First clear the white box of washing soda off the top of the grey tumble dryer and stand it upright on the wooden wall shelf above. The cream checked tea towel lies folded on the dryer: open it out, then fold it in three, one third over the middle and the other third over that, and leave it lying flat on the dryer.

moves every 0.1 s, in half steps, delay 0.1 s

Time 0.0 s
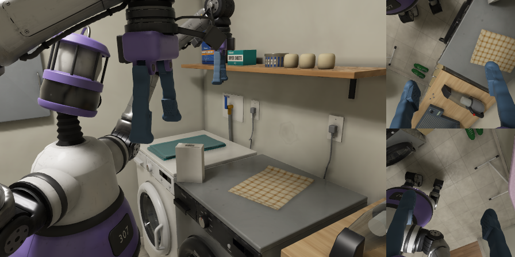C515 R487527348500600500474500404100e418510333 L521524473500600500526500596100e466507517

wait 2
L501504496498500501500
L499508490497502503500
L499512484495504506500
L499516475492506507500
L497518470488506510500
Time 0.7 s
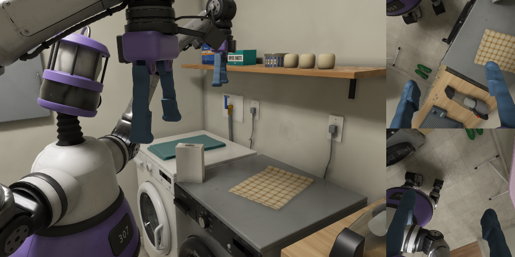C515 R487527348500600500474500404100e418510333 L521526470497600497528504596100e467508517

L494522466487508512500e528516508
L491526459483508514500e533520511
L488526454482508516500e533522511
L481524452481510519500e537524510
L476522449478510524500e537526511
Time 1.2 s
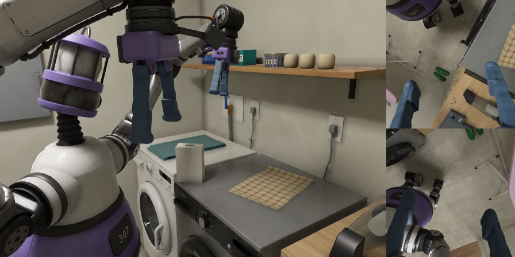C515 R487527348500600500474500404100e418510333 L518533459483597483534522592100e474512519

L472520450475510527500e540530513
L468516451474510529500e540536515
L462508451472508532500e543540516
L457498455471508534500e543544518
L451488463470508539500e541548518
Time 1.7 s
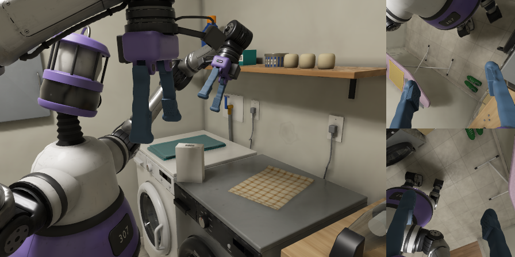C515 R487527348500600500474500404100e418510333 L508537444453580462531555578100e488523523

L447476471471510542500e541552517
L440460477470516545500e541552510
L434438483465524549500e539548503
L431418492461532550500e537544491
L435404508461540550500e536540480
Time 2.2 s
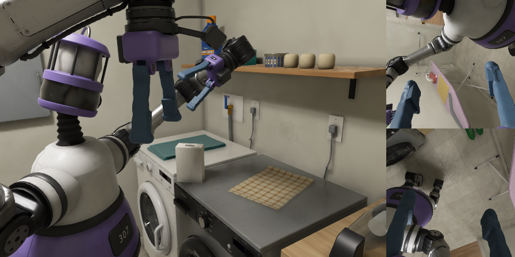C515 R487527348500600500474500404100e418510333 L492525438421543455513582555100e496534525

L445398524459544550500
L458394538457546551500
L477392555453550552500
L500396567452550555500
L523406573453552557500
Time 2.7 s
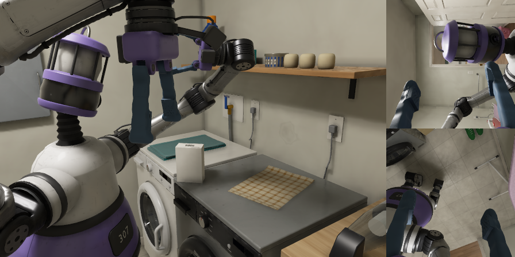C515 R487527348500600500474500404100e418510333 L481496449402486490484597517100e506544518

L544422566453554557500e525528440
L561442546449554558500e518516425
L570460522450554560500e513512408
L571472507450558562500e505508396
L557476514451570557500e496504394
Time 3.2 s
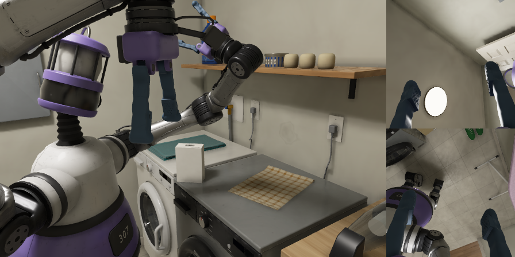C515 R487527348500600500474500404100e418510333 L496479462432448552437577495100e512552500

L528476537457582543500
L504480560463584522500
L501486569464582507500e489500445
L511494568465578501500e488502447
L519504561464576499500e487502452
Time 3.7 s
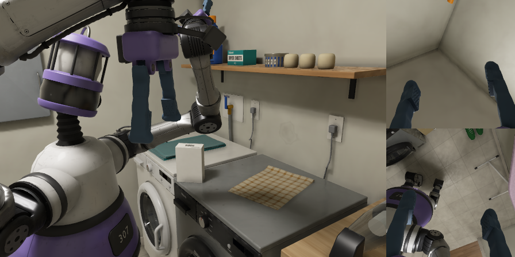C515 R487527348500600500474500404100e418510333 L502474476505465594426561527100e510552479

L526512557463574497500e486500454
L531520553460570494500e484500457
L533528559456558487500e486504462
L529538581445538477500e492506475
L519554615432508471500e500508492
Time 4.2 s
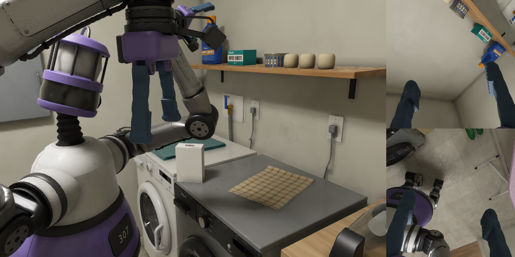C515 R487527348500600500474500404100e418510333 L511480496564500577458584534100e506553466

L504574647420478466500e506510506
L489594660416456466500e511512515
L474604657421444468500e511506522
L459604643431446473500e507496523
L446596628439458479500e501478523
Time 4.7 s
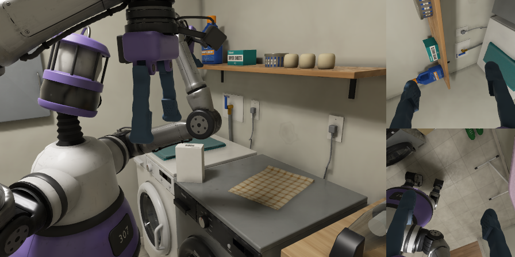C515 R487527348500600500474500404100e418510333 L509503534544539581487592463100e508555468

L439586613446476481500e491454526
L437580599452492481500e481436527
L443580585458504480500e473428527
L455584571462510478500e467428529
L465588555464512478500e465432528
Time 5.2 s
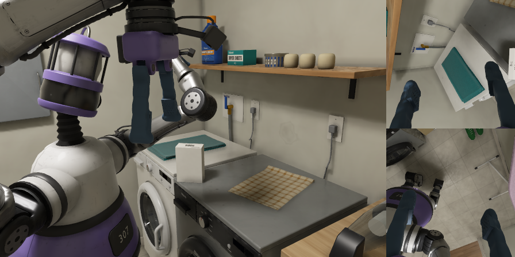C515 R487527348500600500474500404100e418510333 L494528562546566559507564423100e504542475

L475588539466512479500e463436528
L484584524469512480500e462442526
L495582510471514482500e460448525
L502578499473514481500e459452523
L508570491476512482500e461458523
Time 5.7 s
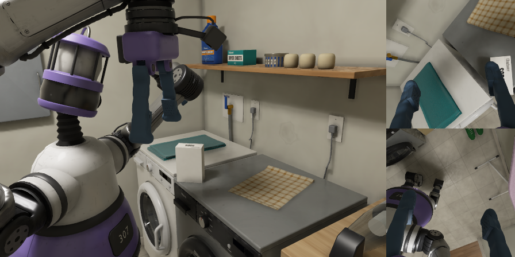C515 R487527348500600500474500404100e418510333 L490552570566569530506535407100e494525483

L512564484476514484500e463462522
L514558477479514486500e463466522
L514550472481512487500e464470520
L516542470481512487500e467474516
L516536470484512488500e469478516
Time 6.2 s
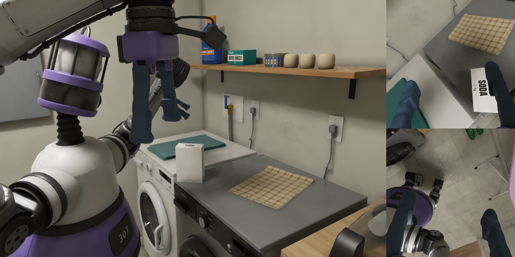C515 R487527348500600500474500404100e418510333 L494569563579561505496513401100e481513490

L516530472486510490500e473482513
L514524472489510491500e476484512
L513520473489508493500e478486511
L509514476490506495500e482488508
L507510481492506496500e485490507
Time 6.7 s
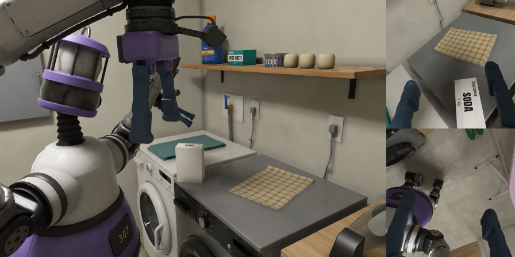C515 R487527348500600500474500404100e418510333 L498576556584554492489503401100e476509493

L506508486497506497500e490494507
L505506490497504497500e493496504
hold
hold
L489542504499502496500
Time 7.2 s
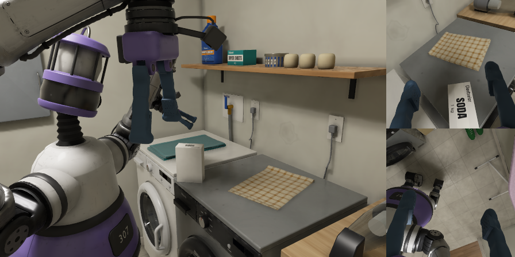C515 R487527348500600500474500404100e418510333 L499577553585551487485500401100e473508494

L476584505500504494500
L476594510500506494500
L482586508498506494500
L490574501e526536582
L496564499e537542560
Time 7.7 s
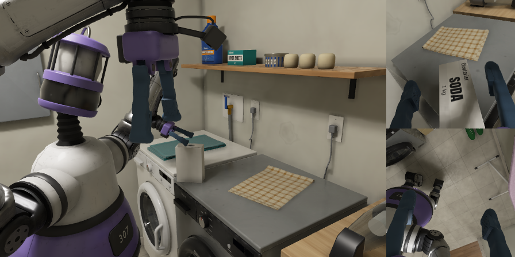C515 R487527348500600500474500404100e418510333 L494598555587546483481500402100e473511517

L498562501e523536554
L498558501
L498534501
L500510500
hold
